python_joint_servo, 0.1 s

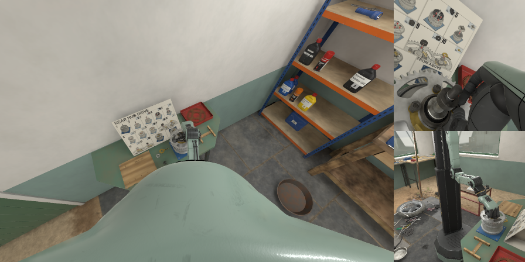R joints 0 1 99 7 -60 -11, 605 44 143, 8 1 -100, 98 17 8, 0, tips 22 43 129, 24 69 131, 8 54 76, -14 51 67. Torso joints 827. Base. Head -3 58. Camera 99 -4 992, 53 -3 -85, -5 -100 0
arm.servo_j([-0.003, 0.025, 1.733, 0.127, -1.046, -0.188])
arm.gripper.move(0.000)
arm.move_thumb(0.022, 0.043, 0.129)
arm.move_index(0.024, 0.069, 0.131)
arm.move_middle(0.008, 0.054, 0.076)
arm.move_ring(-0.014, 0.051, 0.067)
torso.move(0.827)
base.move(0.000, 0.000, 0.000)
head.move(-0.055, 1.013)

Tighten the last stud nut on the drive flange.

arm.servo_j([0.021, 0.035, 1.729, 0.199, -1.066, -0.296])
arm.gripper.move(0.001)
arm.move_thumb(0.022, 0.042, 0.129)
arm.move_index(0.024, 0.070, 0.131)
arm.move_middle(0.008, 0.054, 0.077)
arm.move_ring(-0.014, 0.051, 0.068)
